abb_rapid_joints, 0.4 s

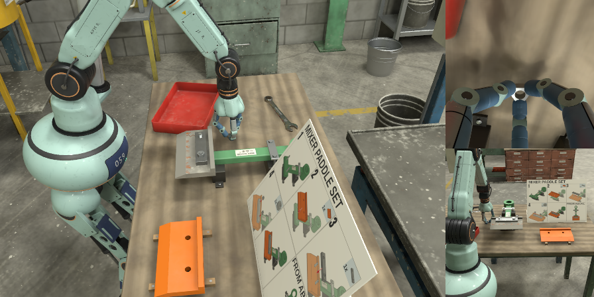R joints -14 27 113 -3 33 16, 423 110 34, 0 1 -100, 100 0 0, 13, tips 0 -14 146, 12 8 147, -13 8 147. Torso joints 274. Base. Camera 683 -880 783, -22 75 -62, 97 24 -4
MoveAbsJ [-13.7,26.8,112.7,-2.6,33.0,15.6], vmax, fine, tool0;
g_MoveTo 13.3;
Set_thumb [0.0,-14.0,146.4];
Set_index [12.4,7.5,146.8];
Set_middle [-13.5,7.7,146.9];
Set_torso [273.8];
Set_base [0.0,0.0,0.0];

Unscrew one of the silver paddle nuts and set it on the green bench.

MoveAbsJ [-13.6,29.3,112.8,-2.8,30.4,17.7], vmax, fine, tool0;
g_MoveTo 0.0;
Set_thumb [0.0,-1.9,140.2];
Set_index [-5.5,-1.5,136.4];
Set_middle [5.3,-1.3,136.0];
